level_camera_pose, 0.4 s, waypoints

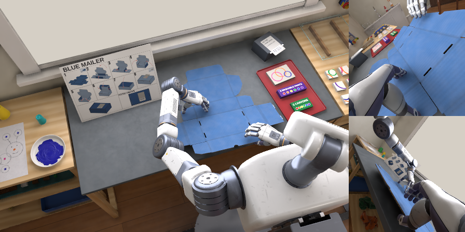R 344 1263 531, -47 84 27, -73 -54 41, 43, tips 15 17 124, 21 75 125, 4 75 125, -12 76 122, -27 78 109. L 97 1333 710, 5 99 -11, -99 4 -11, 96, tips 15 10 123, 21 -106 124, 3 -107 125, -13 -107 122, -28 -104 102. Base. Camera 1349, 0 89 46, 100 0 0
R586816383453584527427446541043t500500500i500500500m500500500r500500500l500500500 L524833428505599489401504489096t500500500i500500500m500500500r500500500l500500500 B500500500

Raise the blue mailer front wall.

R581795396457587523422451540039t499504500i500501500l499500500 L524835428504599488401502489096t500497500m498500501
